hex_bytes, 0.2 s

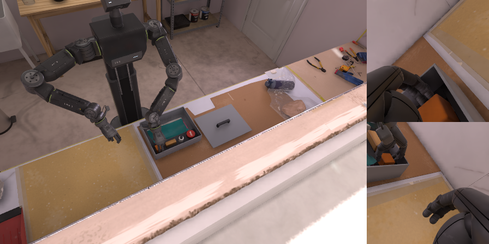R -311 1085 613, 0 100 0, 78 0 -62, 54, tips 12 6 105, 20 73 106, 6 72 106, -9 33 55, -18 33 50. L -67 1191 618, 2 100 -4, -48 5 88, 43, tips 12 -10 105, 20 -66 106, 5 -66 105, -9 -36 47, -18 -35 42. Base. Camera 1248, 6 83 56, 100 -7 0

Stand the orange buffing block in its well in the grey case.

80080080080080080052D8008008008008008008008008008008008008008008008027F978C800800800751800800800800800800800800800800800800800800800800800800
